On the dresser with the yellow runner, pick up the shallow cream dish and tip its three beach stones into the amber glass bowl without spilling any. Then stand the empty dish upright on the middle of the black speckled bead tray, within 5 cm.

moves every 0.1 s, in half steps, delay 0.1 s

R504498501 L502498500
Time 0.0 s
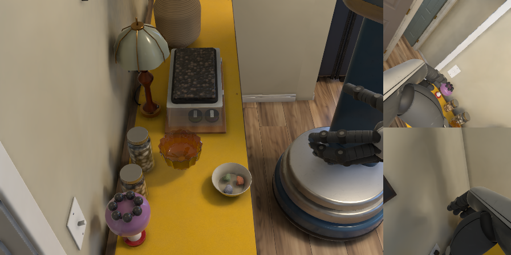C547 R488648576426566484478500598136t521485675i530648677m506649678r482650673l460647646e549540638 L571662406426525562560482578136t521515675i530352677m506351678r482350673l460353646e701721440

hold
Li501500500m501500500r500515502l500503502
R502498502 L504498503i503500500m502500500r501559491l502531509
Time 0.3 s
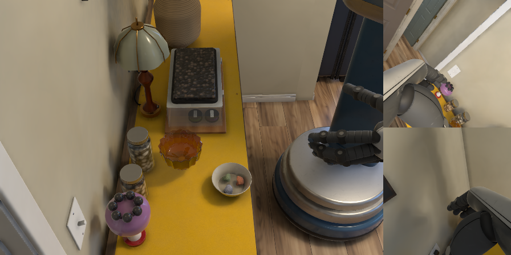C547 R488648576426566484478499598136t521485675i530648677m506649678r482650673l460647646e549540638 L571662406426525562560482578136t521515675i530352677m506351678r482351673l460353646e701721440

Lm503500500r502583458l509576494
Li502499500r503567425l510584454
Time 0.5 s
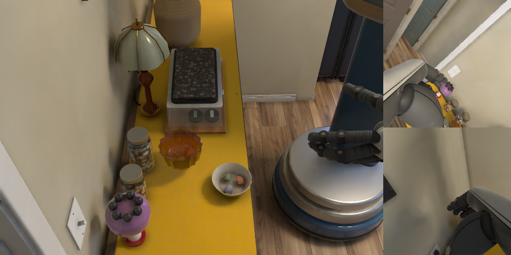C547 R488648576426566484478499598136t521485675i530648677m506649678r482650673l460647646e549540638 L571662406426525562560482578136t521515675i533352677m508351678r483415658l464395654e701721440

Lr501527439l505549435
Lr501505473l502512451
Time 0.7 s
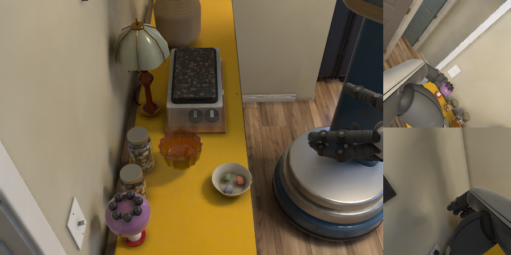C547 R488648576426566484478500598136t521485675i530648677m506649678r482650673l460647646e549540638 L571662406426525562560482578136t521516675i533351677m509351678r485443603l469446606e701721440

Lr501500497l500500484
Li501501500r501500495l501499493
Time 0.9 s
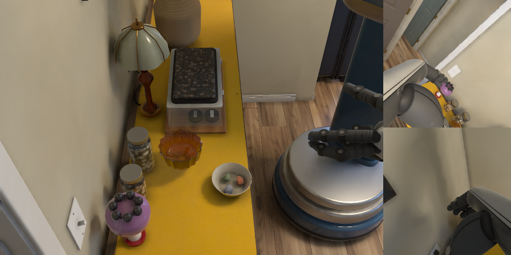C547 R488648576426566484478500598136t521485675i530648677m506649678r482650673l460647646e549540638 L571662406426525562560482578136t521516675i533352677m509351678r485443599l469445589e701721440

L500508508496500501500t500496501i501504501m500504500
L496522520492502500500t500493501i500506500m500507500
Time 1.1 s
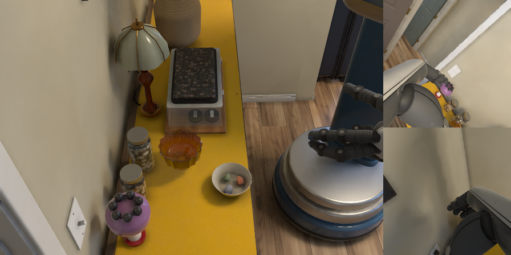C547 R488648576426566484478500598136t521485675i530648677m506649678r482650673l460647646e549540638 L571662406426525562560482578136t521516675i533356678m509351678r486443596l470445586e701721440

L492542537484502499500t500491501i500505499m500510500
L488558549478502498500t500491500i500506498m500510500
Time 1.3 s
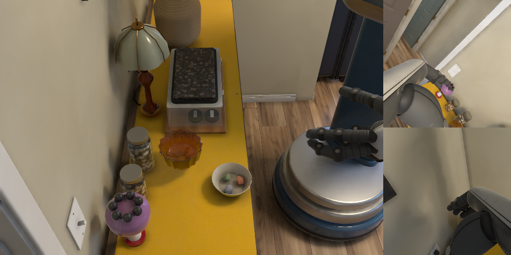C547 R488648576427566484478499598136t521485675i530648677m506649678r482650673l460647646e549540638 L570665409427527562560485578130t522510676i533360679m509357678r486443594l470444584e702722441

L484574560474502497500t500490500i500507499m500510500
L480582565470502496500t500490500i500509500m500510500
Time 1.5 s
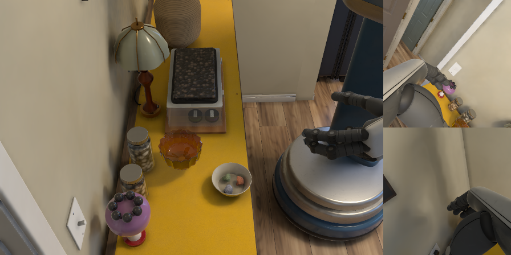C547 R488648576427566484478499598136t521485675i530648677m506649678r482650673l460647646e549540638 L569672414427534560561491579118t522504677i533365678m509364678r486443594l470444584e704724444

L480586567468502495500t500490500i500510500m500511500
L480588567466502495500t500489500i500510500m500511500
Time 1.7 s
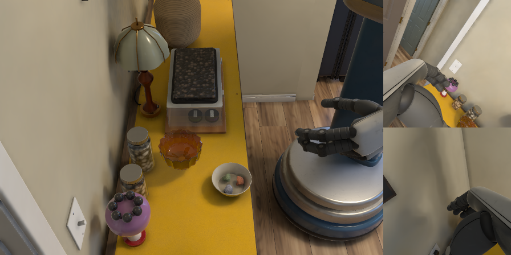C547 R488648576427566484478500598136t521485675i530648677m506649678r482650673l460647646e549540638 L566684421428543555561501579102t522495677i533373678m509372678r486443594l470444584e708729452

L478588567466504495500t500489500i500510500m500511500
L476588567464504495500t500489500i500510500m500510500
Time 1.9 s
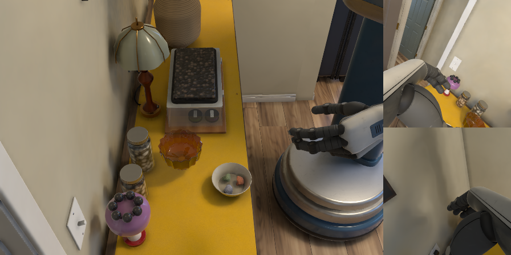C547 R488648576427566484478500598136t521485675i530648677m506649678r482650673l460647646e549540638 L565691426429549551562507578091t522490677i533378678m509378678r486443594l470444584e709730454

L476588565462504494500t500489500i500511500m500510500
L477588561462502494500t500490500i500511500m500510500
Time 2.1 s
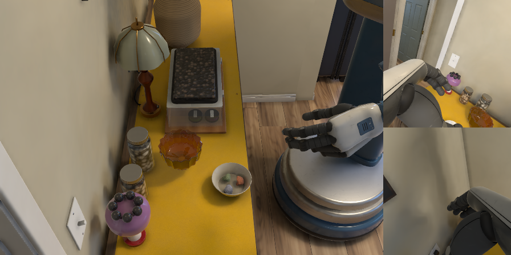C547 R488648576427566484478500598136t521485675i530648677m506649678r482650673l460647646e549540638 L562700433431556546563516576077t522483677i533385678m509384678r486443594l470444584e711733459

L476586556462502494500t500491500i500510500m500511500
L477584552462502496500t500491500i500510500m500511500
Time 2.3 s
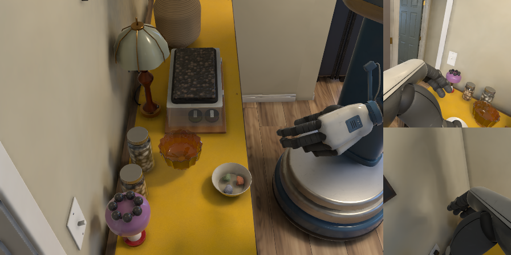C547 R488648576427566484478500598136t521485675i530648677m506649678r482650673l460647646e549540638 L559712439433565536564527572061t522475677i533393678m509393678r486443594l470444584e714736466

L476578548460504496500t500491500i500505500m500505500
L477576542460504494500t500492500i500504500m500505500
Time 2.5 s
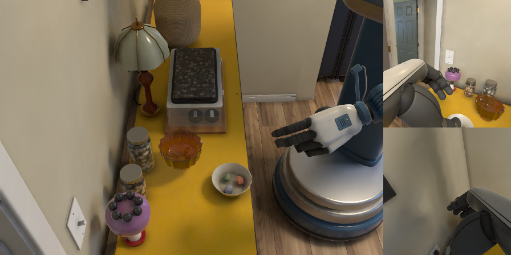C547 R488648576427566484478500598136t521485675i530648677m506649678r482650673l460647646e549540638 L556720444434570528566535566049t522469677i533399678m509399678r486443594l470444584e715738471

L476572538460502494500t500497500i500504500m500504500
L477570534462502494500t500502500i501500500m501500500
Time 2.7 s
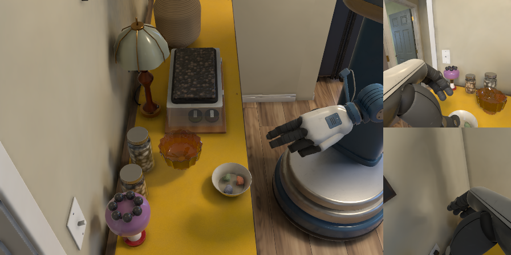C547 R488648576427566484478500598136t521485675i530648677m506649678r482650673l460647646e549540638 L554726446436574521567541562045t522466677i533400678m509401678r486443594l470444584e714739472

L477566530462502496500t500494499i500503500m500503499r500500498l500500499
L479562524460504496500t500499500i500501500m500501500r500500499l500500501
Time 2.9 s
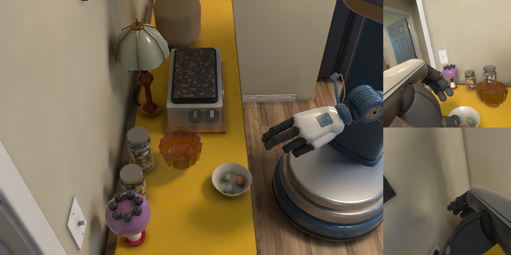C547 R488648576427566484478500598136t521485675i530648677m506649678r482650673l460647646e549540638 L552734449438577511569548555045t522467677i534401678m509401678r486443594l470444584e714740477

L478560518460504494500t500497500m500502500l501500500
L477554514462504494500t500491498i499505499m500505499r500500497l501500498
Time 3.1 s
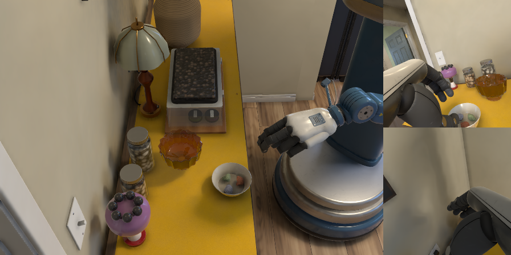C547 R488648576427566484478500598136t521485675i530648677m506649678r482650673l460647646e549540638 L549740451439579500570554547040t522464676i534403678m509403678r486443593l470444584e714741481

L480548510464502497500t499500500i500501500m500499500r500500501l500500501
L482542507468502497500t500503501m500498501l500500501
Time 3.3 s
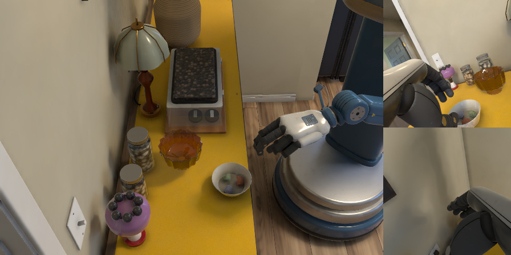C547 R488648576427566484478500598136t521485675i530648677m506649678r482650673l460647646e549540638 L546747452441580488572559537032t522459675i533405677m509405677r486443592l470444583e712743485

L487530503476502497500m500497501r500500502
L492518500482502498500i500499500
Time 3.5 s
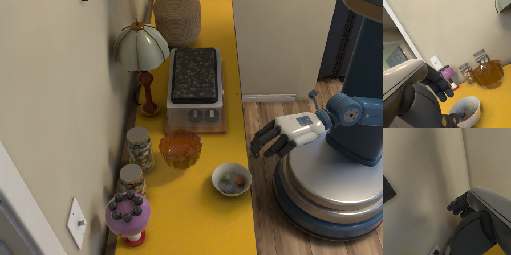C547 R488648576427566484478500598136t521485675i530648677m506649678r482650673l460647646e549540638 L544750452441579481573561530039t521464677i534404678m509403678r486443594l470444585e711743487

L498510498
L500502500496500499500
